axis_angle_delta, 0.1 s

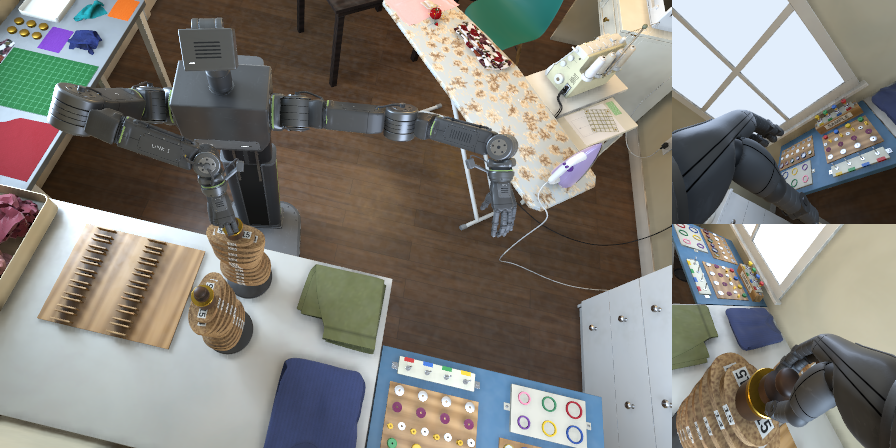R 407 43 498, -2 0 -100, 95 31 -2, 30, tips 11 18 104, 20 61 105, 5 60 105, -8 34 49, -18 33 44. L 400 755 561, 30 3 -95, -95 -9 -30, 81, tips 13 10 103, 18 -89 104, 3 -90 105, -11 -90 102, -24 -88 86. Base. Camera 896 248 1569, -42 7 -90, 0 100 8

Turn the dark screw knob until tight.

right position: 0.2 0.1 0.2; rotation: -0.01 -0.03 -1.00 37.0; gripper: 1.5; thumb: 0.5 2.2 -0.6; index: -0.1 -0.9 -0.2; middle: 0.0 -1.0 -0.4; ring: 0.0 0.0 0.0; little: 0.0 0.0 -0.1
left position: 0.0 0.1 -0.1
base: 0.0 0.0 0.0
